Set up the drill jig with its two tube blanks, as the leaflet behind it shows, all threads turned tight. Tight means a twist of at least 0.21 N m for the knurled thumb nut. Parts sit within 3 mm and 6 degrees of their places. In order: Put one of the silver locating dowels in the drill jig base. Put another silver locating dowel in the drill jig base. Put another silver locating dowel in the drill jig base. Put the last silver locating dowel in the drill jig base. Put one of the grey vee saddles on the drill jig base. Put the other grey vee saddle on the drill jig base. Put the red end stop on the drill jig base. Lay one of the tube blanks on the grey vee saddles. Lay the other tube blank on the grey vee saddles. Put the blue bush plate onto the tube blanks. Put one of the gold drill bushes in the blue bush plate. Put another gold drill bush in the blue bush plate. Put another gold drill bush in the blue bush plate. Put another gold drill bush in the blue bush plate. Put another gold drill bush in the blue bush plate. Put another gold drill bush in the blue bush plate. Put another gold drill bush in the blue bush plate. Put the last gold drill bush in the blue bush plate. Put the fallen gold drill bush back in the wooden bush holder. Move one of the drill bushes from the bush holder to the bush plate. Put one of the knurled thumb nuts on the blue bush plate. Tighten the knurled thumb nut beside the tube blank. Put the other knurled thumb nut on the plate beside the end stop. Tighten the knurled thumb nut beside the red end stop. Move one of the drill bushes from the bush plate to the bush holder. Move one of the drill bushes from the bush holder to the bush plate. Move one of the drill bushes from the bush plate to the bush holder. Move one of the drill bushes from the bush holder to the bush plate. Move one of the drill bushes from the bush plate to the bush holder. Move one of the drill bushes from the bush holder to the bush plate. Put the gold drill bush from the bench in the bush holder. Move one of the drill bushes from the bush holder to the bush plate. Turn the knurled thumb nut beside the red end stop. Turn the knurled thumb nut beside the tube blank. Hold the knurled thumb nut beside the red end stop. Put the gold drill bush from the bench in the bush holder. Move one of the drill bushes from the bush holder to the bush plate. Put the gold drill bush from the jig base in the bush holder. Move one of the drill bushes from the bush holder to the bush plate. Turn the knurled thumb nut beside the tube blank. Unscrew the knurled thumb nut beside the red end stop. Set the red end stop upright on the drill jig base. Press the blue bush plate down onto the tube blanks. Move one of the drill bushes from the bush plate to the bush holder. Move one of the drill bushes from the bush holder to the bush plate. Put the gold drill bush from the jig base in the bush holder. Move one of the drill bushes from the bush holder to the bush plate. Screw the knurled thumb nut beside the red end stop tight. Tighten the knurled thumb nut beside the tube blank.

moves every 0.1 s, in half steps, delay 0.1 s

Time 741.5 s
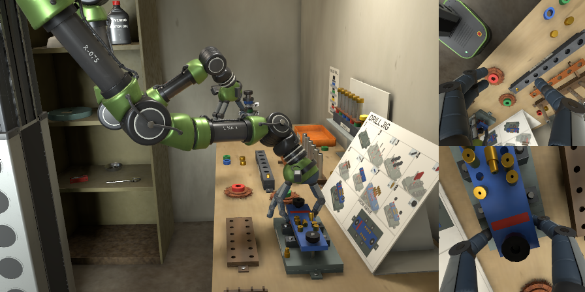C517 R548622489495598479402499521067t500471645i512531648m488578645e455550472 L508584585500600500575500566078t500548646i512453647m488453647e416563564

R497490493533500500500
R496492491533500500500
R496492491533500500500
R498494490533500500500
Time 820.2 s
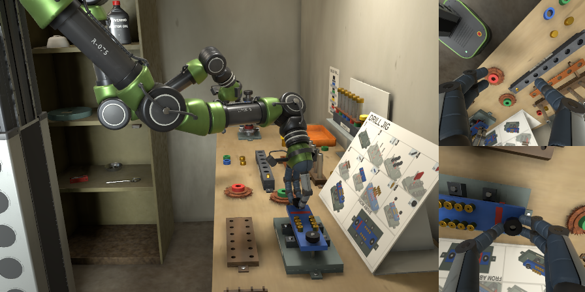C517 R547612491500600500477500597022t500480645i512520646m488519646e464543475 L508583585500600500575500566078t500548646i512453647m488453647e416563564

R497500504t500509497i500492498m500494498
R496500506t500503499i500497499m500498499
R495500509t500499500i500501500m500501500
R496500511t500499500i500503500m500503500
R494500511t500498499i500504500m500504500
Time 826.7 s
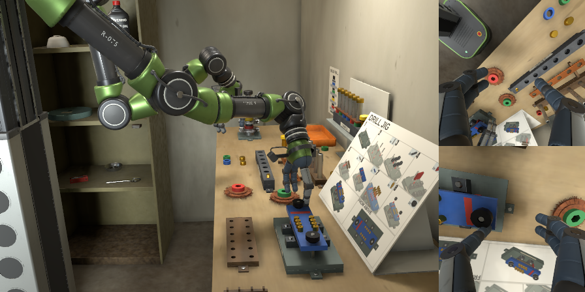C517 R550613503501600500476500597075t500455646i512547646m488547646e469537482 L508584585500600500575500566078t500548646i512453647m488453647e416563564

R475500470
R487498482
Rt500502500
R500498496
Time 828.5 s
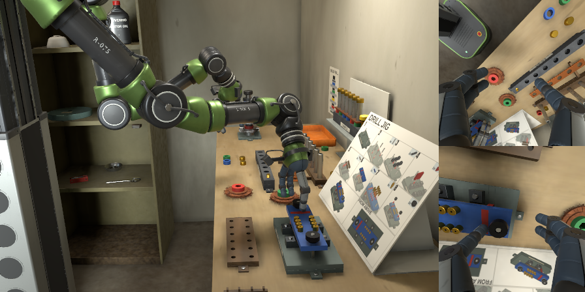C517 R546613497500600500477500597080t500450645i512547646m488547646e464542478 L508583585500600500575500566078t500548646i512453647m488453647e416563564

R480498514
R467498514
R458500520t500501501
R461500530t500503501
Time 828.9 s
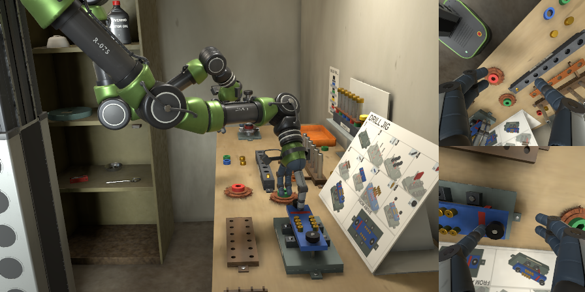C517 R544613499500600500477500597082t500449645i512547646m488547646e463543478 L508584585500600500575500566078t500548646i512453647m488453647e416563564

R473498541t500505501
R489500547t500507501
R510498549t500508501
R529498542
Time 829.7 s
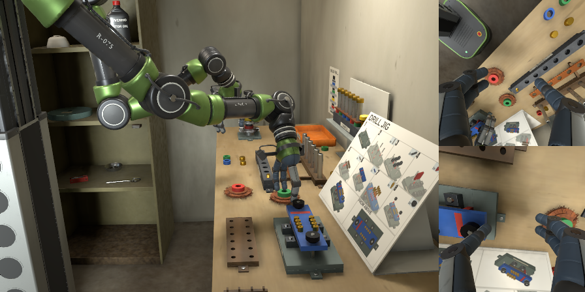C517 R543613509500600500478500597074t500456646i512547646m488547646e467538484 L508584585500600500575500566078t500548646i512453647m488453647e416563564

R520496458t500496500
R502496448t500494500
R482498449t500492499
R467500454t500491499
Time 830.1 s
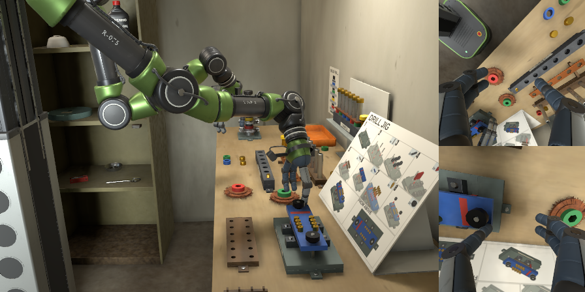C517 R549613505500600500476500597072t500458646i512547646m488547646e470536483 L508584585500600500575500566078t500548646i512453647m488453647e416563564

R449502467t500490499
R438500485
R444498509
R456498528t500502500
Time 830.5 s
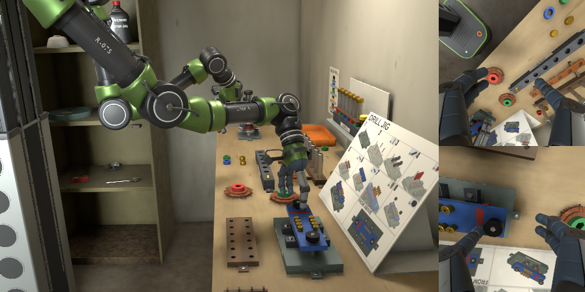C517 R545613499500600500476500597084t500446645i512547646m488547646e463543478 L508583584500600500575500566078t500548646i512453647m488453647e416563564

R477500540t500503500
R494500547t500505501
R512498545t500505501
R528496540t500507501
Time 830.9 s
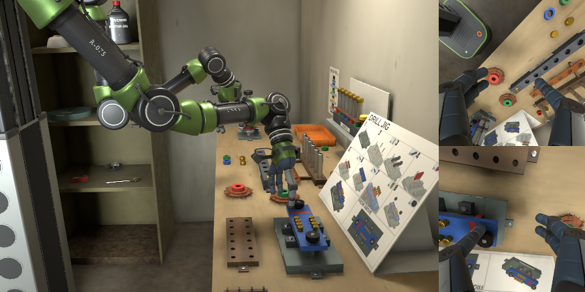C517 R539614504500600500477500597084t500446645i512547646m488547646e460544480 L508583585500600500575500566078t500548646i512453647m488453647e416563564

R545496525
R555498509t500503500
R551498487
R541498470t500498500
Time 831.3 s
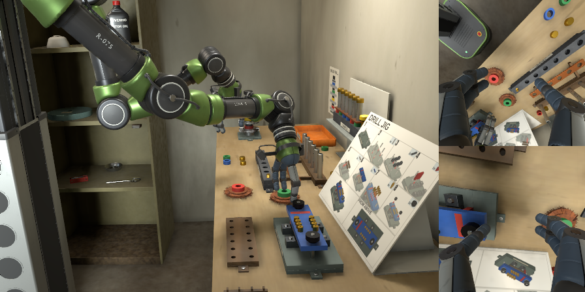C517 R544613509500600500478500597075t500455646i512547646m488547646e467538484 L508584585500600500575500566078t500548646i512453647m488453647e416563564

R521498455t500496500
R502498448
R482498449t500494500
R469498453t500492500
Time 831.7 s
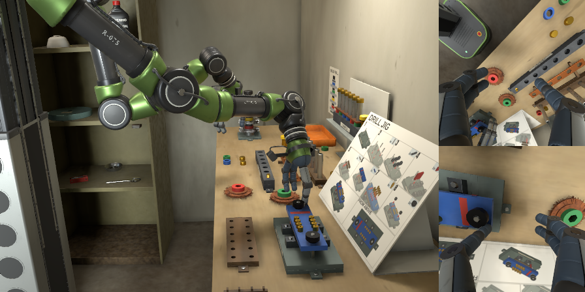C517 R549613505500600500476500597073t500457646i512547646m488547646e470536483 L508584585500600500575500566078t500548646i512453647m488453647e416563564

R466500456t500491500
R470502464t500493500
R480500476t500498500
Rt500502500
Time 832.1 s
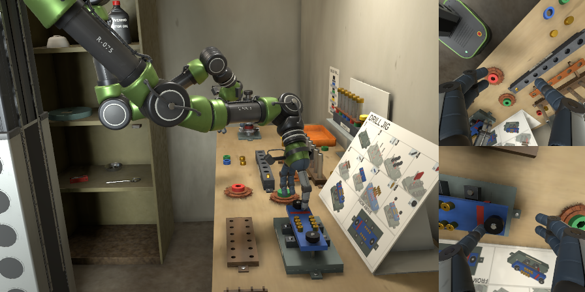C517 R546613498500600500476500597082t500448646i512547646m488547646e464542478 L508584585500600500575500566078t500548646i512453647m488453647e416563564

R500500496500502500500t500503500
Rt500503500
Rt500502500
hold
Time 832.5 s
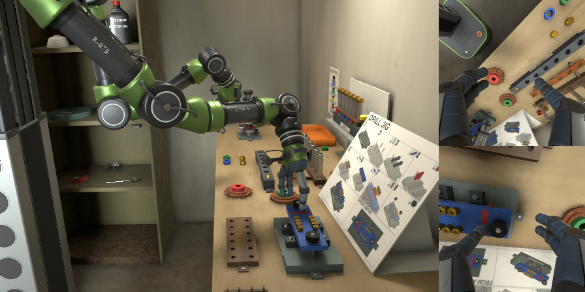C517 R546613497500600500477500597080t500450646i512547646m488547646e464542478 L508584585500600500575500566078t500548646i512453647m488453647e416563564

R496496497t500504500i500495500m500496500
R496496495500494500500t500512500i500488500m500488500
R497498495500490500500i500488500m500488500
R499498494500484500500t500502500i500488500m500488500
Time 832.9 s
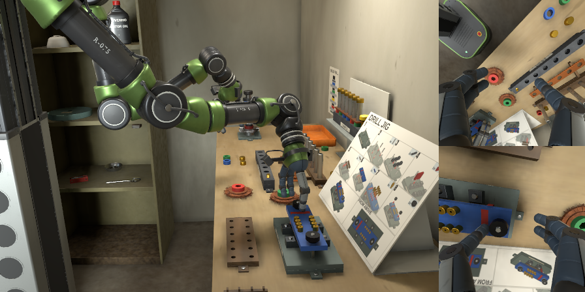C517 R546613497500600500477500597071t500455646i512542646m488543647e464542478 L508583585500600500575500566078t500548646i512453647m488453647e416563564

R500498496500482500500t500501500i500501500m500501500
R500498496500482500500t500505499i500499500m500500499
R499498494500482500500t500510498i500497499m500497499
R499498494500482500500t500513498i500493499m500492499
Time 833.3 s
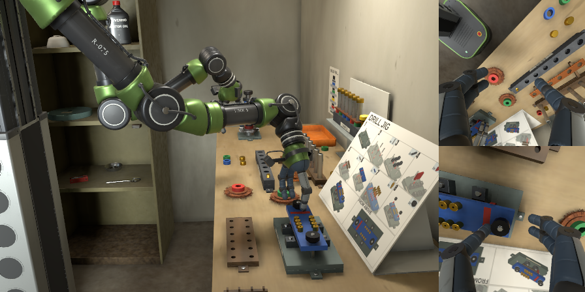C517 R546613496500600500468500595060t500458646i512536646m488536646e463544477 L508584585500600500575500566078t500548646i512453647m488453647e416563564

R500498496501482497500i500494499
R500498496501482497500t500514498i500491499m500491499
R501496497501482497500t500514498i500491499m500492499
R500496500500482500500t500514498i500492499m500492499
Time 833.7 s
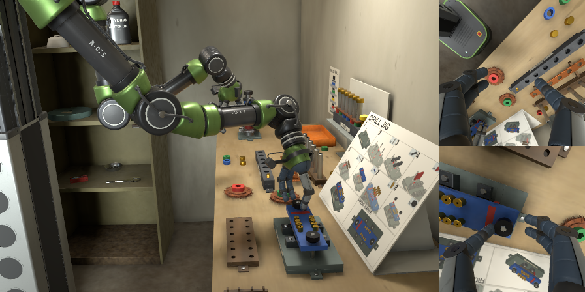C517 R546614495500600500460500592045t500466645i512528645m488528645e461546475 L508583584500600500575500566078t500548646i512453647m488453647e416563564

R501496502500482500500t500514497i500493499m500493499
R501496502500482500500t500502501i500506502m500505502
R501496502500480500500
R501496502499480498500t500501501m500507502
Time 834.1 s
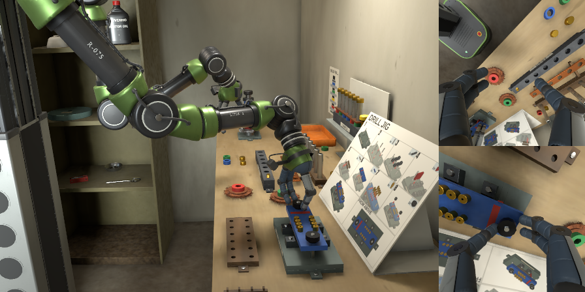C517 R546614494500600500452500588034t500470645i512521645m488521645e459547474 L508583584500600500575500566078t500548646i512453647m488453647e416563564

R499498498499480498500
R501498497502482499500t500504500
R500498496502482499500
R499498494500482500500
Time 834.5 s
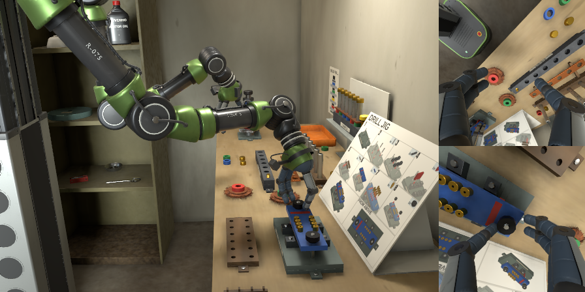C517 R547613494500600500443501582042t500469646i512528647m488528647e458548473 L508584585500600500575500566078t500548646i512453647m488453647e416563564

R497498495500482500500t500503500
R497498495500482500500t500503499
R499498494500482500500
R499498494500482500500
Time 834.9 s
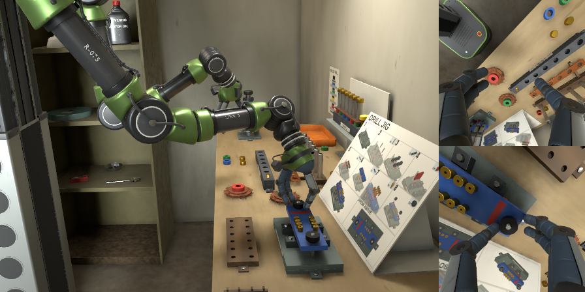C517 R547613493500600500436500576040t500471646i512528647m488528647e456549472 L508583585500600500575500566078t500548646i512453647m488453647e416563564

R499500494500482500500
R499500494500482500500t500499500
R499500494500482500500t500498500
R499498494500482500500
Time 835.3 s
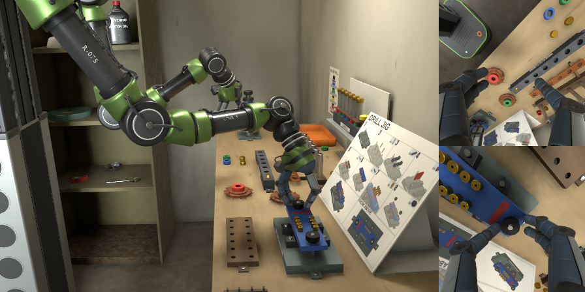C517 R547613492500600500429500570038t500473645i512528647m488528647e455550471 L508583585500600500575500566078t500548646i512453647m488453647e416563564

R499498494499484498500
R499498494499488498500
hold
hold
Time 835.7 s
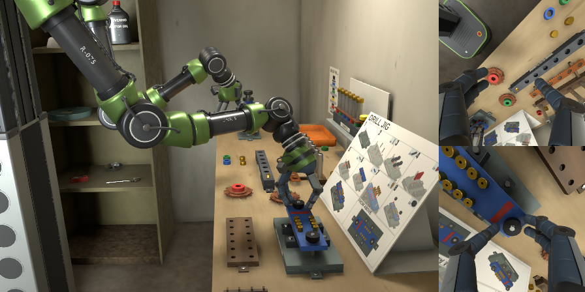C517 R547613491500600500423500563040t500471645i512528647m488528647e453551470 L508584585500600500575500566078t500548646i512453647m488453647e416563564

hold
hold
Rt500504500i500495500m500495500
hold
Rt500504500i500495500m500495500
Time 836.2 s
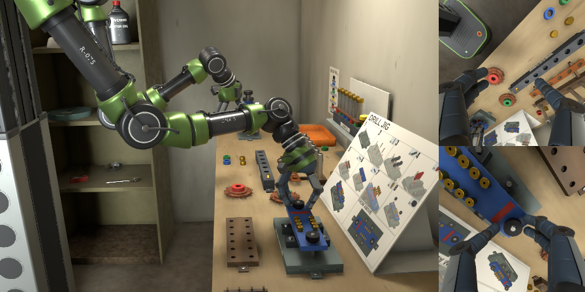C517 R547613491501600500422501562036t500473645i512526647m488526647e453551470 L508584585500600500575500566078t500548646i512453647m488453647e416563564

Rt500504500i500495500m500495500
Rt500504500i500495500m500495500
Rt500504500i500495500m500495500
Rt500504500i500499500m500499500
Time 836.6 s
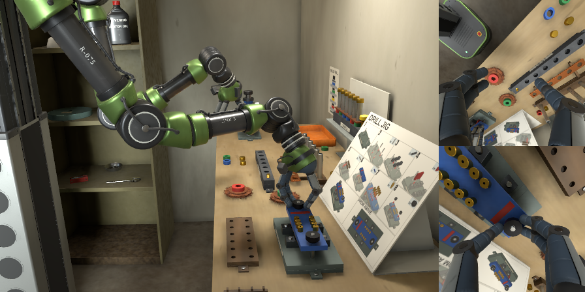C517 R547613491501600500422501562027t500477645i512521647m488521647e453551470 L508583585500600500575500566078t500548646i512453647m488453647e416563564

Rt500504499i500496499m500496499
Rt500514495i500488496m500488496
Rt500523489i500480492m500480492
Rt500525488i500478491m500478491
Rt500525488i500478491m500478491
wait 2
R497496499502508499500
R497496499502516499500
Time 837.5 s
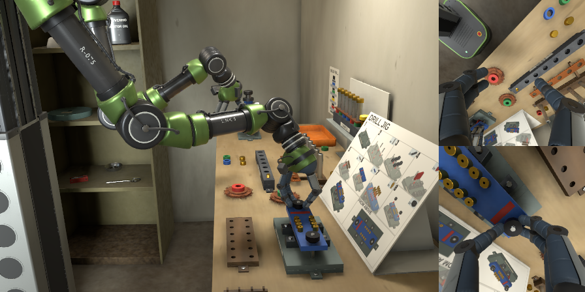C517 R547614491500600500422501562021t500480644i512519646m488518646e453551470 L508584585500600500575500566078t500548646i512453647m488453647e416563564

R497496499500522500500
R497496499500526500500
R497496499500526500500
R497496499500528500500
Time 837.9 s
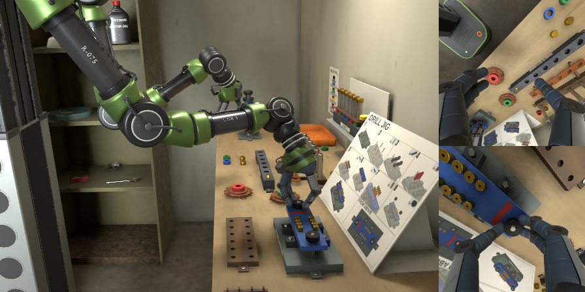C517 R547614491500600500429500570021t500480644i512519646m488518646e454551470 L508584585500600500575500566078t500548646i512453647m488453647e416563564

R497496499500526500500
R497496499500526500500
R497496499500526500500
R497496499500528500500
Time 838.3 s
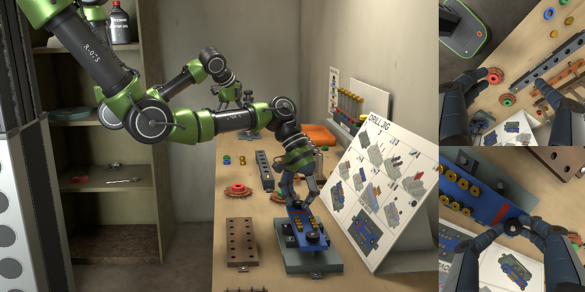C517 R547614491500600500439500579021t500480644i512519646m488518646e457549472 L508584585500600500575500566078t500548646i512453647m488453647e416563564

R497496499500536500500
R497496499500544500500
R497496499500558500500
R497496499500566500500
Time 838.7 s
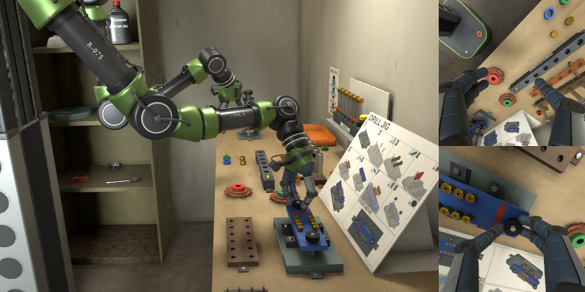C517 R547614491500600501455500589021t500480644i512519646m488518646e459547473 L508583585500600500575500566078t500548646i512453647m488453647e416563564

R497496499500560500500
R497496499500548500500
R497496499500536500500
R497496499500530500500
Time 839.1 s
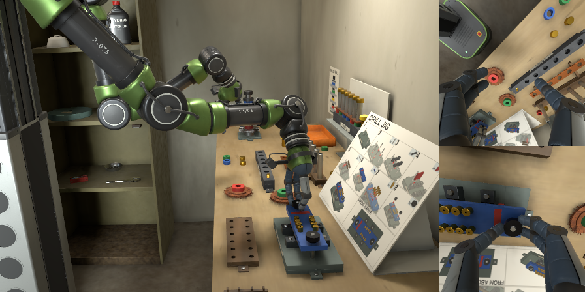C517 R547614491500600501483499599021t500480644i512518646m488519647e465543475 L508584585500600500575500566078t500548646i512453647m488453647e416563564

R500496500500528500500
R502496499499528498500
R502496499499528498500
R502496499499528498500t500524489i500483492m500476490
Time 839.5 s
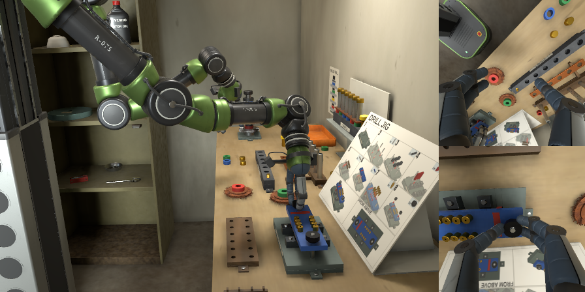C517 R546614491500600500498500600020t500481644i512516646m488519647e468540476 L508583585500600500575500566078t500548646i512453647m488453647e416563564

R504496498500528500500
R504496498500528500500
R504496498500528500500
R503496496500528500500
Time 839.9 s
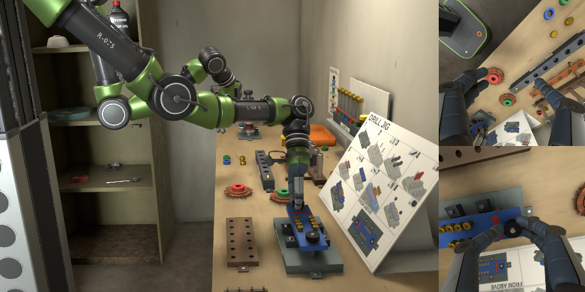C517 R546614492500600500512500599019t500481644i512515645m488520647e470538477 L508583585500600500575500566078t500548646i512453647m488453647e416563564

R499498498500496500500
Ri500485494
hold
hold
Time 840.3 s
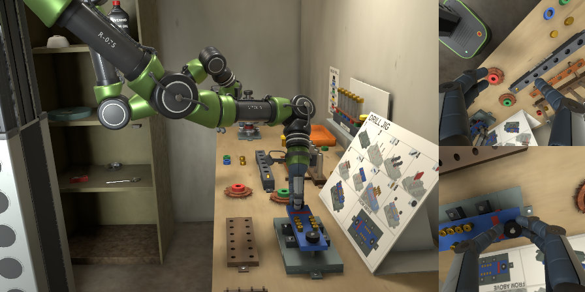C517 R546614492499600500513500599019t500481644i512515645m488520647e471537477 L508584585500600500575500566078t500548646i512453647m488453647e416563564

hold
R497498499500500500500
hold
hold
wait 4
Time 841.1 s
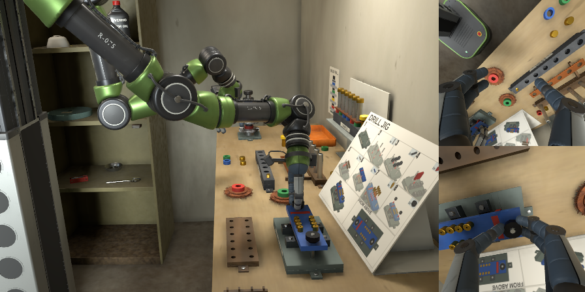C517 R546614492499600500512500599019t500481644i512515646m488520647e470538477 L508583585500600500575500566078t500548646i512453647m488453647e416563564

hold
Rt500520492i500487495m500479492
Rt500509497i500494498m500491497
R499498498500500500500t500499500i500501500m500501500
Rt500498500i500502500m500502500
Rt500497500i500503500m500503500
Rt500497500i500504500m500503500
Rt500491500i500512500m500508500
Rt500493501
hold
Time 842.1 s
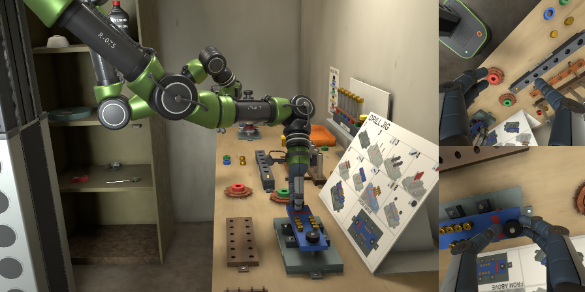C517 R546614492499600500512500599032t500474644i512522646m488525647e471538477 L508584585500600500575500566078t500548646i512453647m488453647e416563564

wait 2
Rt500499500
hold
R498480496500496500500
R497460495500488500500
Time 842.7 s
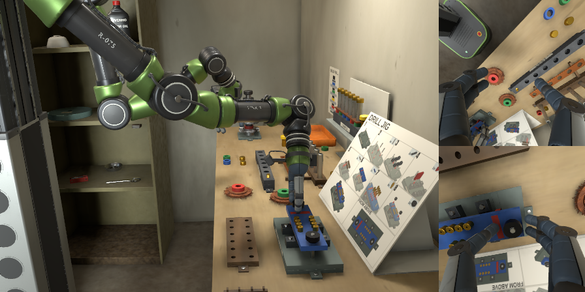C517 R546614492499600500512500599043t500469645i512529646m488530647e471538477 L508584585500600500575500566078t500548646i512453647m488453647e416563564

R499446474500468500500
R499446447500442500500
R499458419499422498500
R500468402499410498500
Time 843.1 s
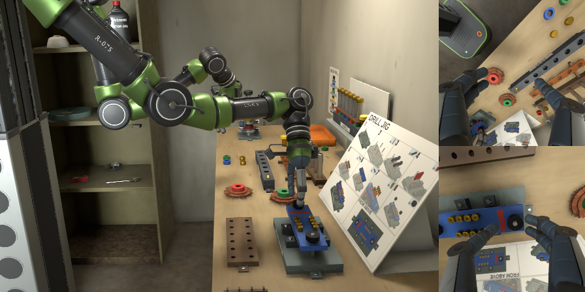C517 R547608490499600500503500600044t500469645i512530646m488530647e466542475 L508584585500600500575500566078t500548646i512453647m488453647e416563564

R499480394499406498500
R500488392499404498500
R500496392499404498500
R502500391499404498500
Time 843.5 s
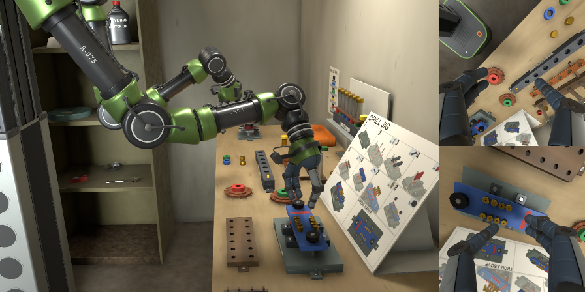C517 R547604474500600501452499588044t500469645i512530646m488530647e455551465 L508583584500600500575500566078t500548646i512453647m488453647e416563564

R502506393499404498500
R502514397498406496500
R501524413498416496500
R501536431498430496500
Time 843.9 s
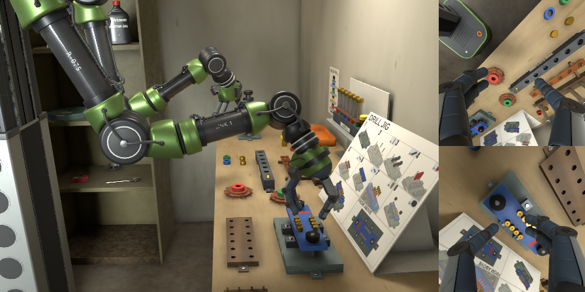C517 R547604458499600501415499553044t500469645i512530646m488530647e447556457 L508583585500600500575500566078t500548646i512453647m488453647e416563564

R499542456499452498500
R501544478
R498534492
hold
